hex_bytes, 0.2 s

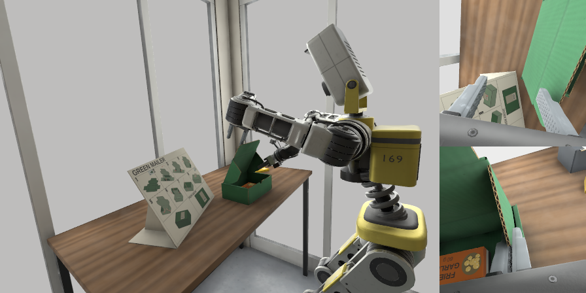R 204 317 1111, -64 54 54, 65 1 76, 2. L 67 145 1023, -31 91 26, 70 41 -59, 71. Base. Camera 438, -1 17 99, 100 7 0

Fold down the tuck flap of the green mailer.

800800800800800800FFA8AB82481D7F880B7FE5AD800800800
